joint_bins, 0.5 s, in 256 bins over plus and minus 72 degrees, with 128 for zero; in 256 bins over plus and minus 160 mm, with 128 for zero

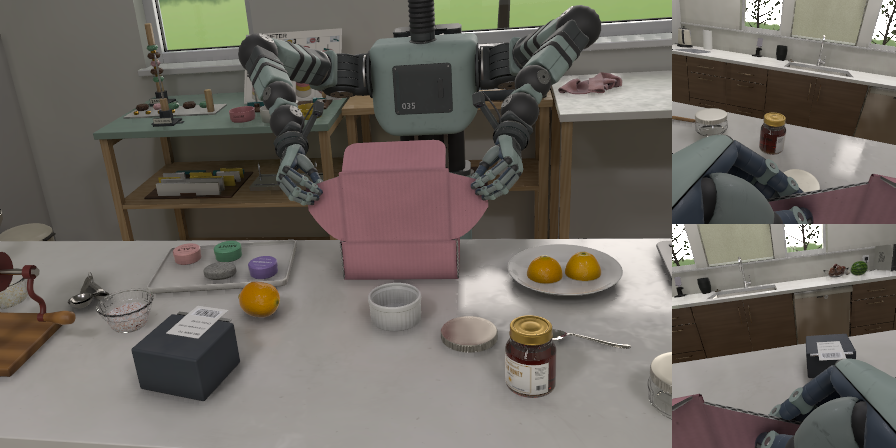R joints 120 33 46 81 14 6 14, 717 -150 182, 39 72 -57, 88 -48 0, 0, tips 12 30 104, 17 41 105, 4 44 105, -10 47 102. L joints 122 31 44 84 14 11 19, 713 139 183, 43 -71 -56, -85 -52 0, 0, tips 13 -30 104, 18 -41 104, 4 -44 105, -11 -47 103. Torso joints 740. Base. Camera 1956 163 655, -90 -21 -39, -18 98 -10

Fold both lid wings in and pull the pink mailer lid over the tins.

132 115 135 141 170 162 172 0 129 128 128 128 128 128 129 129 129 128 128 128 131 112 138 137 175 156 175 0 128 128 128 128 127 129 128 128 128 128 129 128 128 128 128 128
